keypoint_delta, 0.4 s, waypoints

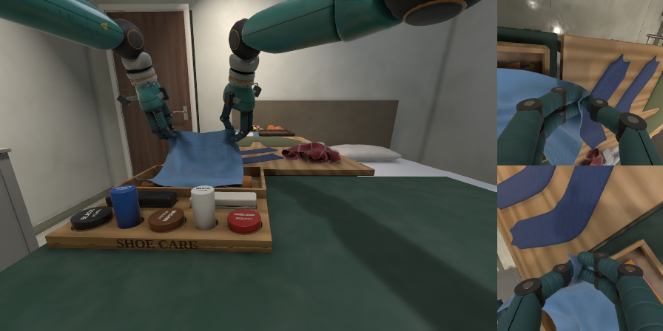R -42 57 547, -16 88 44, 79 38 -48, 0, tips 0 -8 145, 12 5 145, -12 6 145. L -233 54 560, 12 89 45, -6 -45 89, 0, tips 0 9 145, 12 -5 144, -12 -6 145. Base. Head 0 15. Camera 985, 0 26 97, 100 0 0

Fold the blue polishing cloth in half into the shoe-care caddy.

R499524505503497506503498506t500501499i500499499m500499500 L501523510499498503499499503t500499499i500501500m500501500 B500500500
